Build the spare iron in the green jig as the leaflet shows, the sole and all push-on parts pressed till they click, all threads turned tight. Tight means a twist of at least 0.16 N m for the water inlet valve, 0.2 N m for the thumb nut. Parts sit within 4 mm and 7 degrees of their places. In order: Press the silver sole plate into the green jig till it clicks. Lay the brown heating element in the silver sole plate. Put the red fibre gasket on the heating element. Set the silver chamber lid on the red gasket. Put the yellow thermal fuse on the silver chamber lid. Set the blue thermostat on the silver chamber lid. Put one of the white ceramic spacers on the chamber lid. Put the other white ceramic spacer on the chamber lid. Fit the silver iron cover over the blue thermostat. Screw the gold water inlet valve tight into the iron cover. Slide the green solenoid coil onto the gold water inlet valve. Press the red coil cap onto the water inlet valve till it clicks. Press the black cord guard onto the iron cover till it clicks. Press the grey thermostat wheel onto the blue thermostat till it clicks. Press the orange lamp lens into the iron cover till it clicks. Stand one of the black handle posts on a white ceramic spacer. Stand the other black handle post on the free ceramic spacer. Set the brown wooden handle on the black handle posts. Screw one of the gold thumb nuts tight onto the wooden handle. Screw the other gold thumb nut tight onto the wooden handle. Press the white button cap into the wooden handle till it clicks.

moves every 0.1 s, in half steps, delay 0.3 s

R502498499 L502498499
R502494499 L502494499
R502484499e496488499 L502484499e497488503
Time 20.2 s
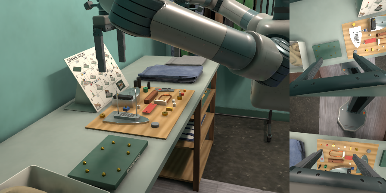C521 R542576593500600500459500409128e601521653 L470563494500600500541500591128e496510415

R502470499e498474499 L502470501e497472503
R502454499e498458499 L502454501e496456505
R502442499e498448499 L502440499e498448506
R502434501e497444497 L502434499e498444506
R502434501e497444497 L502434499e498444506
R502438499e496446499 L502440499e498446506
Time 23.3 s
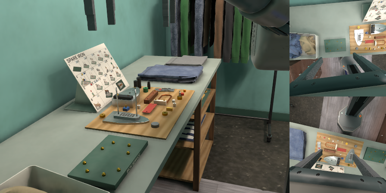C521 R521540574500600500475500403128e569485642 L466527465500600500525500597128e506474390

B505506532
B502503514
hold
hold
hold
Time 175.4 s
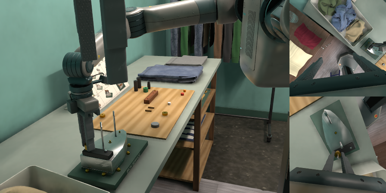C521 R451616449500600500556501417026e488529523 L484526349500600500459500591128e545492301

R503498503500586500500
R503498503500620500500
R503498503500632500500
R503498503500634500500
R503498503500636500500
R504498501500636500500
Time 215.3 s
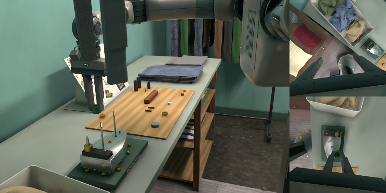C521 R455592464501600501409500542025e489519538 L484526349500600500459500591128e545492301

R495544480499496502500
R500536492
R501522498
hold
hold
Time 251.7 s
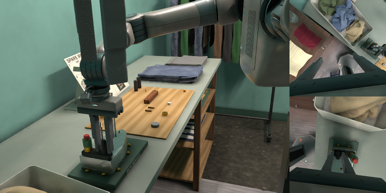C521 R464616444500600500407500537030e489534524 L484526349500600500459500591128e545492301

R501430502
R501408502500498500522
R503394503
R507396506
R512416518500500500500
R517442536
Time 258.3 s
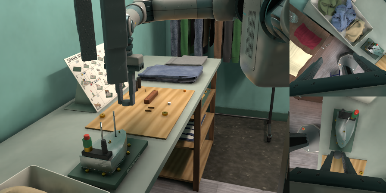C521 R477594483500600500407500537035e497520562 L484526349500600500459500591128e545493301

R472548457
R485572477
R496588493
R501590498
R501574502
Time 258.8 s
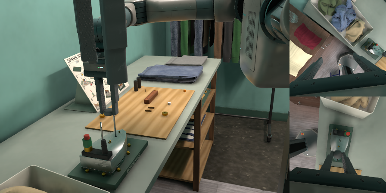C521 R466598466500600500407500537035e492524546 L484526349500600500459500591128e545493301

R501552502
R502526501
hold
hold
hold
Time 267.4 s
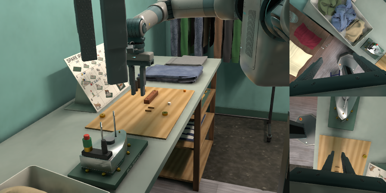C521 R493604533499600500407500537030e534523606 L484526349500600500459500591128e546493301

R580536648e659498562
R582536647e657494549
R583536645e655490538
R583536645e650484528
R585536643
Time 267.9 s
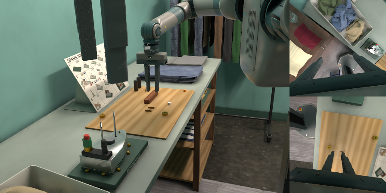C521 R507611561500600499407500537030e561523620 L484526349500600500459500591128e545492301

R588536642
R590536641
R590534641
R593534639
R592534635
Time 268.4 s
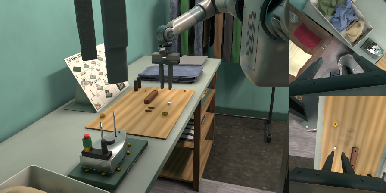C521 R526619593500600499407500537030e598520626 L484526349500600500459500591128e545492301

R590534628
R579530613e563488490
R568522593
R548516567
R534510544 L502498499
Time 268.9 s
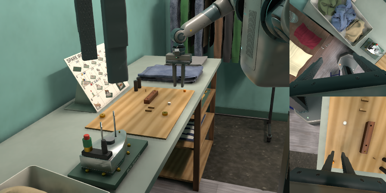C521 R545627620500600499407500537030e617515623 L484526349500600500459500591128e545492301

R518504524
hold
hold
hold
hold
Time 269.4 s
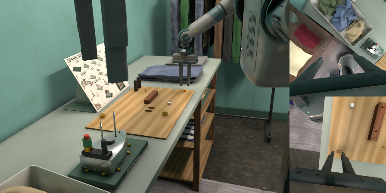C521 R552629630500600500407500537030e622514622 L484526349500600500459500591128e545492301

hold
hold
R501500496
hold
hold
R501498498
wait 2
R501510498
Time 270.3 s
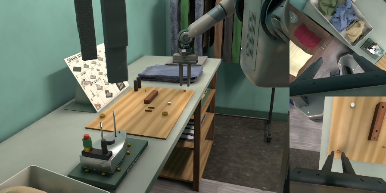C521 R552629630500600500407500537030e622515622 L484526349500600500459500591128e545492301

R500524500
R500536500
R500540500
R500534500
R502526499
R502514499
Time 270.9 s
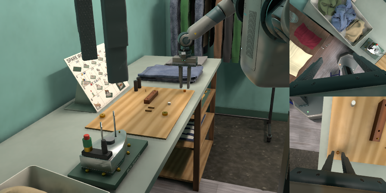C521 R551634630500600500407500537030e619515623 L484526349500600500459500591128e545492301

hold
hold
R502498501502500501470
hold
hold
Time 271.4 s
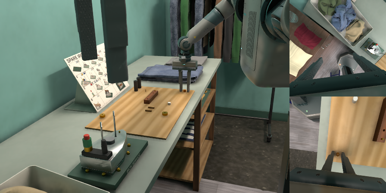C521 R551638629500600500407500537030e616516623 L484526349500600500459500591128e545492301

R501498498
hold
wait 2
R502486499
R501470498
R497452495
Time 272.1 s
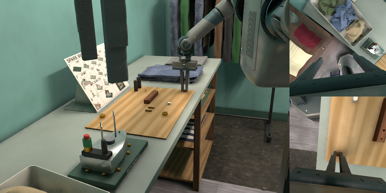C521 R551638630500600501407500537013e616516623 L484526349500600500459500591128e545492301

R491444487
R478450467
R463460446
R443472420
R428478400
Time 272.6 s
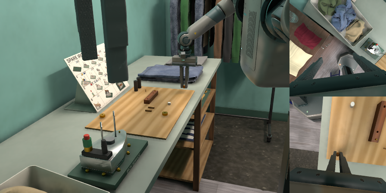C521 R550630628500600501407499537013e620514623 L484526349500600500459500591128e545492301

R416480382
R413480371
R413480364
R413480362
R416482361e368526499
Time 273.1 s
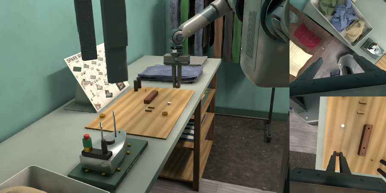C521 R535625608500600501407500537013e608518625 L484526349500600500459500591128e545492301

R416482359
R418480360
R420480358
R423480357e345518462
R425480355
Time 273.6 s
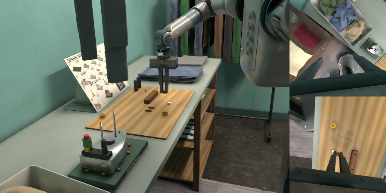C521 R516621579500600501407500537013e581523624 L484526349500600500459500591128e545492301

R426480353
R428480352
R430480353
R435480352e357512409
R437480350e363510401
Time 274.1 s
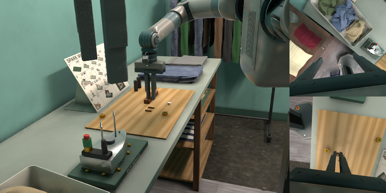C521 R500618549500600501407500537013e548527614 L484526349500600500459500591128e545492301

R437480350e370506392
R441480349e378506384
R444482348e387506376
R447482351e398506373
R450486356e410504374
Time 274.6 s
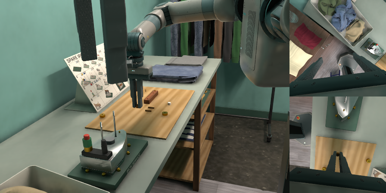C521 R486614518500600501407500537013e520530593 L484526349500600500459500591128e545492301

R457492374498500501500
R466500395
R478506428
R488512453
R496510478
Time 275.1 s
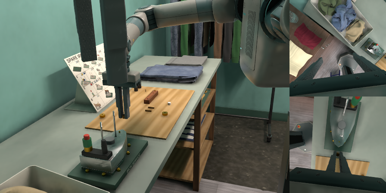C521 R475612490500600501407500537013e501531569 L484526349500600500459500591128e545493301

R498506491
hold
hold
hold
hold
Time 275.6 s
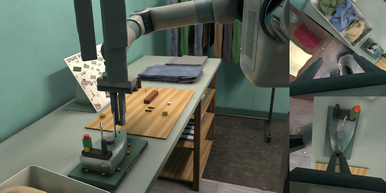C521 R473614483500600500407500537013e499532563 L484526349500600500459500591128e545492301

hold
R503498505
hold
R503498505
R503498503
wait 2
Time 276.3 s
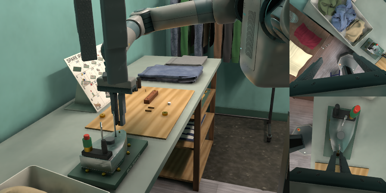C521 R473614484500600500407500537013e499532564 L484526349500600500459500591128e545492301

R499508498500498500500
R495516495
R495520495
R497516497
R500514500
R502514501
R501516502
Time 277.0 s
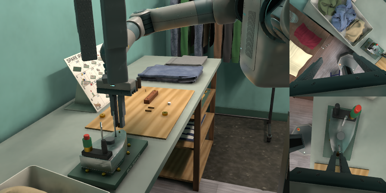C521 R472616483500600500407500536013e499534562 L484526349500600500459500591128e545492301

R501516502
hold
hold
hold
hold
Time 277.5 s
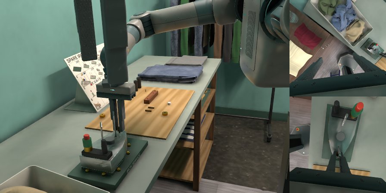C521 R472620483500600500407500536013e499536562 L484526349500600500459500591128e545492301

R502508501
R502516501
R502524501
R501524502
hold
hold
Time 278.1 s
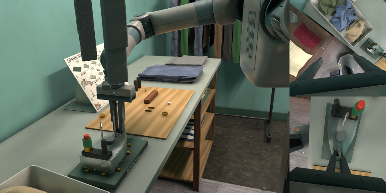C521 R472621483500600500407500536013e499537561 L484526349500600500459500591128e545492301

R502512501
R502500501
R502494501
R502488501
hold
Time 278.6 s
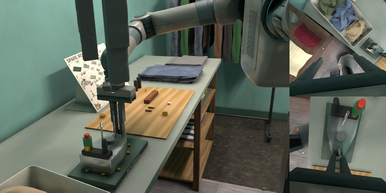C521 R472622483500600500407500536013e499537561 L484526349500600500459500591128e545492301

hold
hold
hold
R502496501
hold
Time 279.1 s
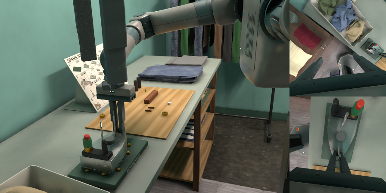C521 R472620483500600501407500536013e499537561 L484526349500600500459500591128e545492301

R502498501
R502500501
R502502501498500501513
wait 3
R501498502500500500500
hold
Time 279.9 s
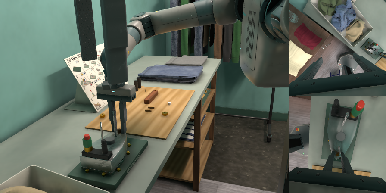C521 R472621482500600500407500536026e499537562 L484526349500600500459500591128e546492301

hold
R503480503
R503460503
R501426502
R504402501
R502384501e491428502
R503382503500500500512
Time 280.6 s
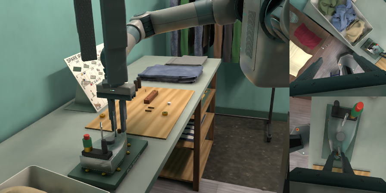C521 R472617483500600500407500536026e499534563 L484526349500600500459500591128e545492301

R505400514
R505426528
R506460553
R507486581
R509506612
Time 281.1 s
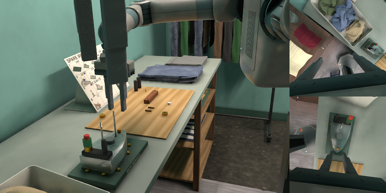C521 R472595483499600500407499536038e499521565 L484526349500600500459500591128e545492301

R511518636
R512524655
R514526663e593508614
R512526669e601504610
R512526669e600502598
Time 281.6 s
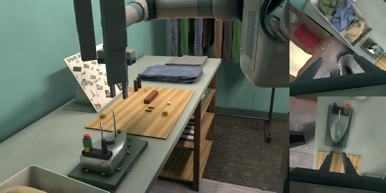C521 R474594503499600500407500536038e510521584 L484526349500600500459500591128e545492301

R512528669e605504593
R512526669e603508580
R512524669e601502571
R512526671
R512528671
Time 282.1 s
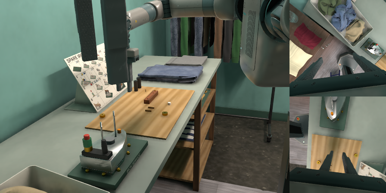C521 R476600538500600500407500536038e532522605 L484526349500600500459500591128e546493301

R512526669
R512526669
R512526669
R512526669
R512526669502502501500e547502517
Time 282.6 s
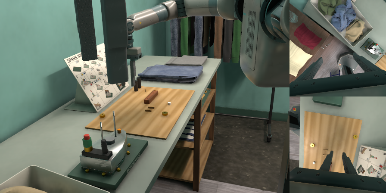C521 R478605569500600499407500536038e549522615 L484526349500600500459500591128e546493301

R512526669e536500512
R513524667e523500508
R514526663
R511524656
R510520638
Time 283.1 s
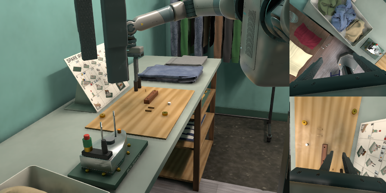C521 R480611608500600499407501537038e563523620 L484526349500600500459500591128e546492301

R508516614
R505510582
R504506553
R503502528
hold
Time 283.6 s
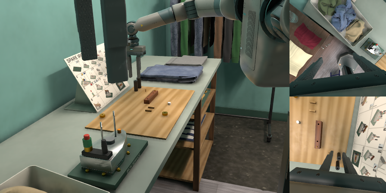C521 R482616637500600499407500537038e562525620 L484526349500600500459500591128e545492301

hold
hold
hold
hold
R501498498
R501496496
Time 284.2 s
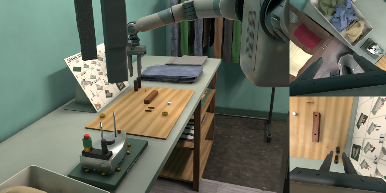C521 R483617643500600500407500537038e562526620 L484526349500600500459500591128e545492301

hold
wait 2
R501514498
R501532498
R501556498
R502572501
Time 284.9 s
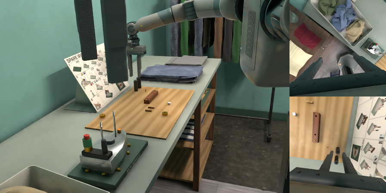C521 R483617642500600500407500537038e562526620 L484526349500600500459500591128e545492301

R502574501
R502568499
R502550499
R502534499
R502518499
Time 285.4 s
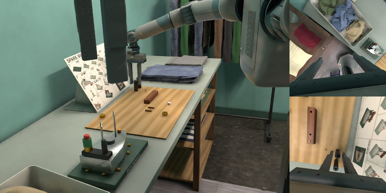C521 R482631642500600500407500537038e558532618 L484526349500600500459500591128e545492301

hold
hold
R502498501500500500474
hold
hold
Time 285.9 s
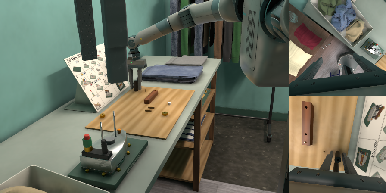C521 R483636642500600500407500537038e557534617 L484526349500600500459500591128e545492301

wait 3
R501484498
R501468498
R502446494
R501432488e514464510
R500432469
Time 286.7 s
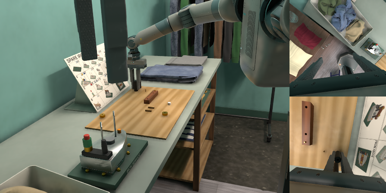C521 R482635642500600500407500537021e557534617 L484526349500600500459500591128e545492301

R500442446
R495454412
R493462382
R491464357
R491464342
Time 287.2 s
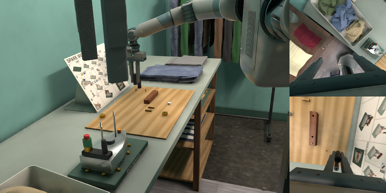C521 R482623636500600500407500537021e561527620 L484526349500600500459500591128e545493301

R491464336
R491464334e464490488
R491464334e451490483
R491464334e444492478
R492464332e431496471
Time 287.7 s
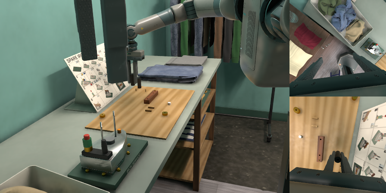C521 R480616610500600501407499537021e561525620 L484526349500600500459500591128e545492301

R492464332e423498464
R491464334e416498458
R489464333e408498450
R489462335e404498443
R489462333e398496433
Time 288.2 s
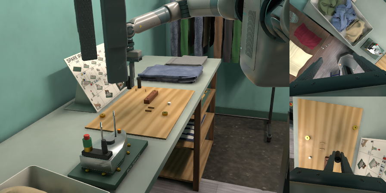C521 R477609572500600501407500537021e547523614 L484526349500600500459500591128e545492301

R491464334e393494421
R493464334e393492413
R493464336e395494405
R491464336e396488395
R491464334
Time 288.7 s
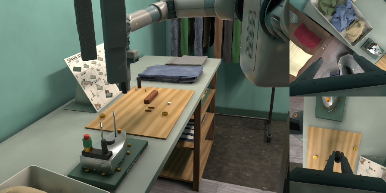C521 R474601537500600500407500537021e526522600 L484526349500600500459500591128e545492301

R491464336
R492464338
R492468347
R495476366
R496482387
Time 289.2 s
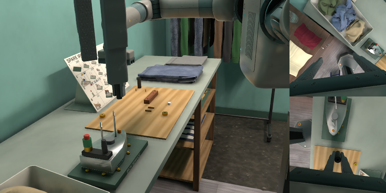C521 R471594503500600500407500537021e505519577 L484526349500600500459500591128e545493301

R497490418
R500494448
R501496473
hold
hold
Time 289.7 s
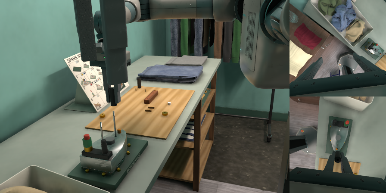C521 R470590478500600500407500537021e495519558 L484526349500600500459500591128e545493301

hold
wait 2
R501498502
R503500505
hold
R503500505
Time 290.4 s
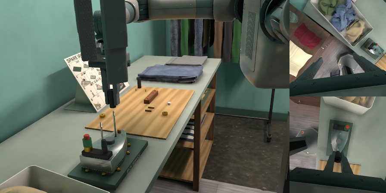C521 R469590475500600500407500537021e495519557 L484526349500600500459500591128e545493301

hold
hold
R501512502
R501526502
R503538503
R501540502
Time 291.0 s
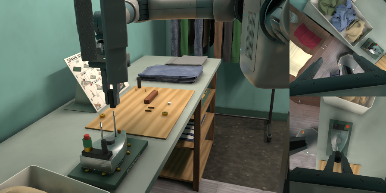C521 R469590476500600500407500537021e495519557 L484526349500600500459500591128e545493301

R502534501
R502526501
hold
hold
hold
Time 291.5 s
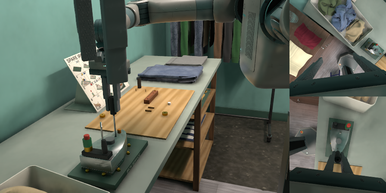C521 R469598476500600500407500537021e495524557 L484526349500600500459500591128e545493301

hold
R504502501
R506500502
hold
R505500504
R503500505
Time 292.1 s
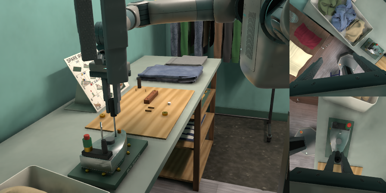C521 R469598476500600500407500537021e495524557 L484526349500600500459500591128e545493301

hold
R499500504
hold
R500498500
R501498498
hold
